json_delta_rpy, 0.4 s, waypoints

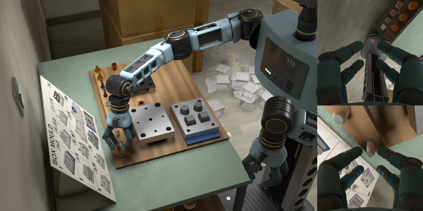R 669 -148 76, 22 26 -94, -76 65 0, 23, tips 19 -20 131, 19 19 131, -19 19 131, -19 -19 131. L 422 279 247, -1 0 -100, 39 -92 0, 22, tips 19 19 131, 19 -19 131, -19 -19 131, -19 18 131. Base. Camera 905 668 1037, -32 -66 -68, -88 47 -4

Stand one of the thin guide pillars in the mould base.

{"right": {"position": {"x": 0.3, "y": 0.3, "z": -1.7}, "rotation": {"roll": 0.0, "pitch": -0.1, "yaw": 0.0}, "grip": 0.12, "thumb": {"thumb_x": 0.0, "thumb_y": 5.0, "thumb_z": 0.0}, "index": {"index_x": 0.0, "index_y": -5.0, "index_z": 0.0}, "middle": {"middle_x": 0.0, "middle_y": -4.0, "middle_z": 0.0}, "ring": {"ring_x": 0.0, "ring_y": 4.0, "ring_z": 0.0}}, "left": {"position": {"x": 0.1, "y": 0.0, "z": 0.0}, "grip": 0.20, "thumb": {"thumb_x": 0.0, "thumb_y": 0.4, "thumb_z": 0.4}, "index": {"index_x": 0.0, "index_y": -0.4, "index_z": 0.1}, "middle": {"middle_x": 0.0, "middle_y": -0.4, "middle_z": 0.1}, "ring": {"ring_x": 0.0, "ring_y": 0.4, "ring_z": 0.1}}, "base": {"forward": -0.2, "left": 0.1, "turn_left": 0.0}}
